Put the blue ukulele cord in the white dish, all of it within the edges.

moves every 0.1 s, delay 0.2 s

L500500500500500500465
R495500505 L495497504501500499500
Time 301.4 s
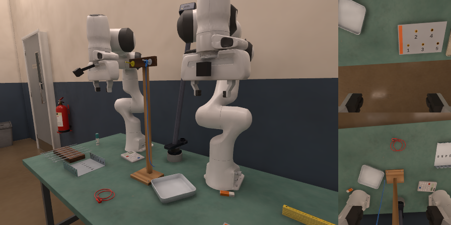C510 R431511447500600500428500569080e430468566 L529512386500600500572500431080e576470496

R487500512 L487493510503500499500
R477499520 L477488517506499498500
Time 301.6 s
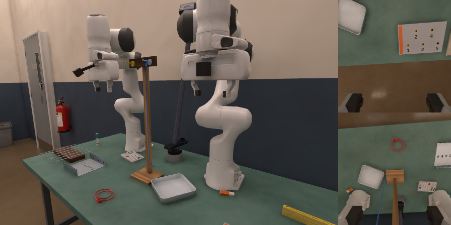C510 R431511447500600500428500569080e430468566 L529512386500600500572500431080e576470496

R470500527 L470485523509499497500
R464499532 L466482528510499496500
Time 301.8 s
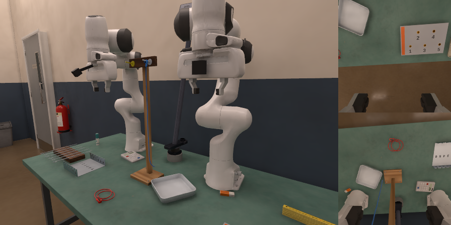C510 R427511450500600500427500569080e430467569 L525510389501600503573501431059e575469495

R463499533 L464480531511499496500
R462499534 L464480533511500496500
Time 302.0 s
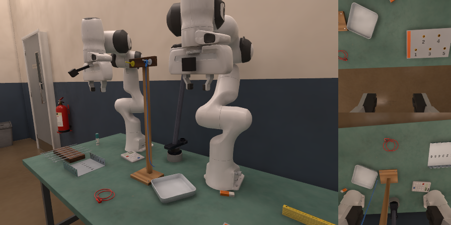C510 R420511457500600500427500569080e429466575 L519507395504599510573504432045e574469493

R462500534 L466480534511500496500
R464500532 L467479535511499496500
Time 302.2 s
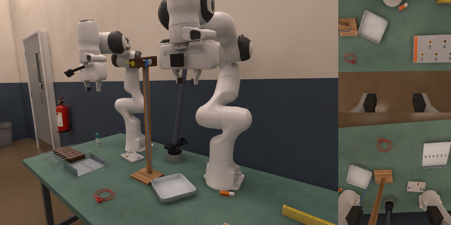C510 R412511464500600500427500569080e429464582 L511502402507598517574506433045e572468491

R469500528 L467480536512499496500
R476500522 L468480537512499496500
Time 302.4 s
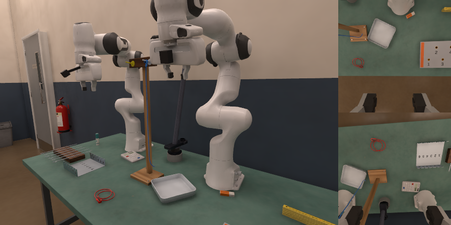C510 R404511472500600499427501569080e429464588 L504498409510597524575509434045e570467488

R484499515 L470480538511499496500
R491500508 L471480539511499496500
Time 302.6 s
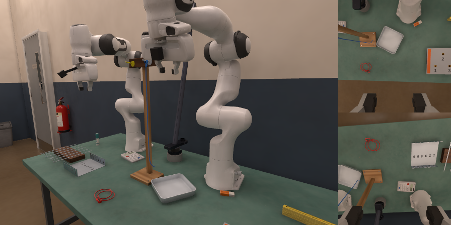C510 R398511478500600499427501569080e430464593 L497494417513594532576511436045e568466485

L472480539512499496500
L473480540512500497500
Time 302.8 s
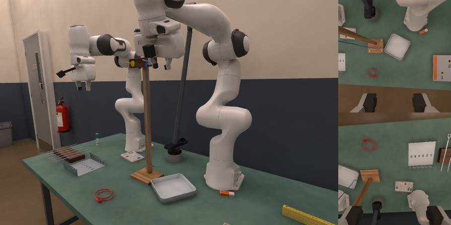C510 R395511481500600500427501569080e430464595 L491489426516591538577513437045e565465483

L474480541511500497500
L475480542511499496500
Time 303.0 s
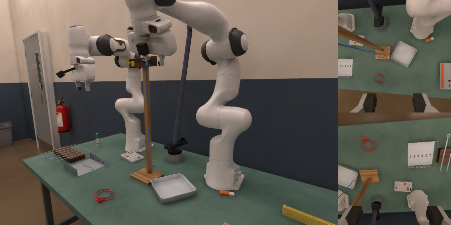C510 R395511481500600500427500569080e430464596 L485485435518587546578516439045e563464480

L477481542511499496500
L479482540511499497500
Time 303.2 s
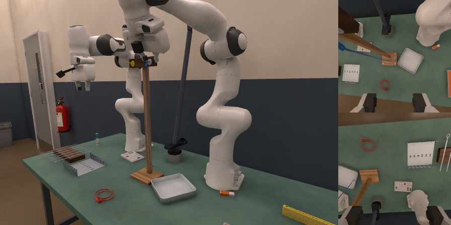C510 R395511481500600500428500569080e430464596 L480480444520583552578518441045e561464478

L482484536510499497500
L487488528507499498500
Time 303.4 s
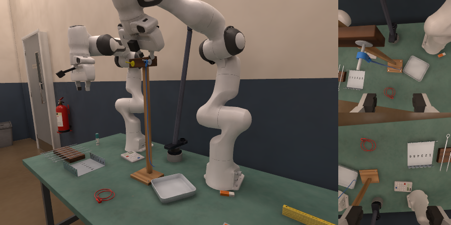C510 R395511481500600500428500569080e430464596 L476476453522578558579520443045e558464476

L491491519505500499500
L495495510
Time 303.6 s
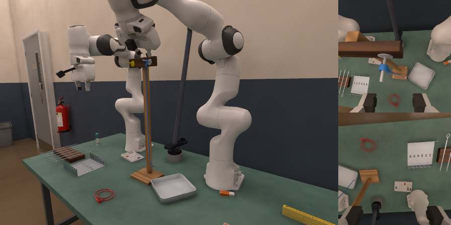C510 R395511481500600500428500569080e430464596 L472473460524574563580521444045e557464474

L498499503502499500500
hold
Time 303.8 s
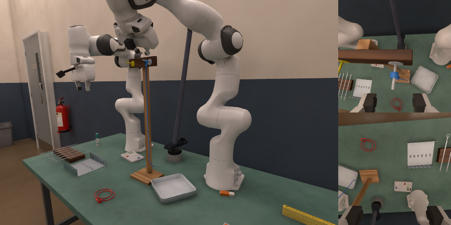C510 R395511481500600500428500569080e430464596 L471472464525572564580522445045e556464474

L500500499501500500500
hold
